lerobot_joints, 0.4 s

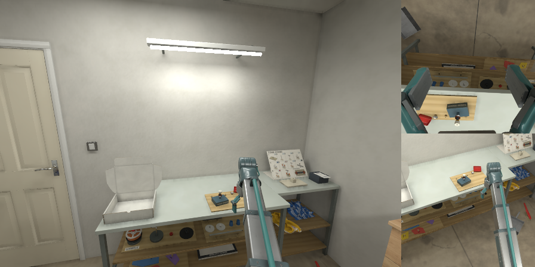R joints 24 115 109 109 0 -115 -24, 611 -250 269, 0 0 -100, 0 100 0, 96. Torso joints 519. Base. Camera 45 142 765, 94 -29 -18, -29 -96 0
{"j1.pos": 24.0, "j2.pos": 115.2, "j3.pos": 109.0, "j4.pos": 109.0, "j5.pos": 0.0, "j6.pos": -115.2, "j7.pos": -24.0, "grip.pos": 100, "t1.pos": 518.7, "forward.pos": 0.0, "left.pos": 0.0, "turn_left.pos": 0.0}

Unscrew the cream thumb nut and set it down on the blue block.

{"j1.pos": 23.9, "j2.pos": 115.1, "j3.pos": 109.2, "j4.pos": 109.2, "j5.pos": -0.1, "j6.pos": -115.2, "j7.pos": -24.0, "grip.pos": 100, "t1.pos": 518.7, "forward.pos": -11.6, "left.pos": -105.7, "turn_left.pos": 1.2}
